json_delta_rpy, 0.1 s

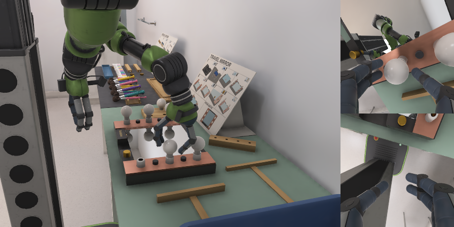R 55 -123 173, 0 0 -100, 34 -94 0, 31, tips 0 -24 145, 12 23 146, -12 23 146. L 313 -180 100, -21 15 -97, 80 -54 -26, 51, tips 0 34 145, 12 -33 147, -12 -34 147. Base. Camera 90 -908 505, 27 89 -37, 96 -28 3

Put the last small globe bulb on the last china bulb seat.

{"left": {"position": {"x": 0.1, "y": -0.1, "z": 1.7}, "grip": 0.41}}
